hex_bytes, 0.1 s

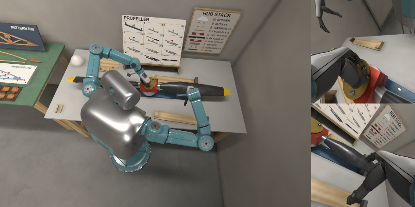R 267 906 549, 0 100 0, 31 0 95, 96, tips 15 -22 118, 21 115 118, 4 117 120. L -42 1030 723, -1 100 1, -85 -1 52, 2, tips 17 -34 106, 19 -56 107, 6 -45 63. Base. Camera 1199, 4 88 47, 100 -4 0

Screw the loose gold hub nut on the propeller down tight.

8008008008008008000008008008008008008008008008008007F98017F77F7AA3FFF800800800800800800800800800800800800
